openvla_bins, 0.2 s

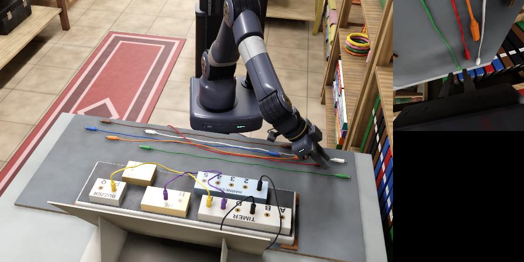R 356 84 1208, 68 64 35, 20 -63 75, 22. Base. Camera 1022, 1 -77 -64

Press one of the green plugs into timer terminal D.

129 130 129 129 129 127 50 128 128 128
